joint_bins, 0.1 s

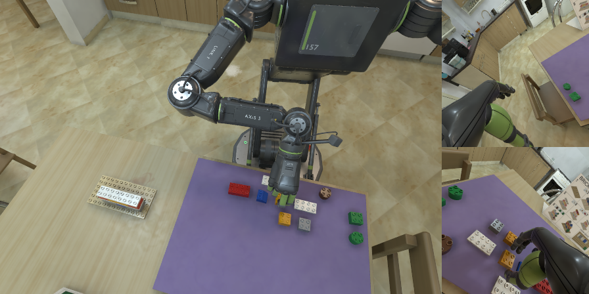R joints 63 34 -82 117 29 -90 85, 455 -86 56, 0 -1 -100, 100 -8 0, 39, tips 15 20 124, 24 74 125, 6 74 126, -10 41 66, -21 39 60. L joints 84 67 -55 120 74 -93 48, 446 286 304, 0 -1 -100, -100 0 0, 96, tips 15 12 123, 21 -106 124, 4 -106 125, -13 -107 122, -28 -104 102. Torso joints 360. Base. Camera 746 -232 738, -53 -7 -85, -11 99 -1

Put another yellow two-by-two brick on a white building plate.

128 128 128 128 128 128 128 104 128 128 128 128 128 128 128 128 128 128 128 128 128 128 128 128 128 128 128 128 128 128 255 128 128 128 128 128 128 128 128 128 128 128 128 128 128 128 128 128 128 128
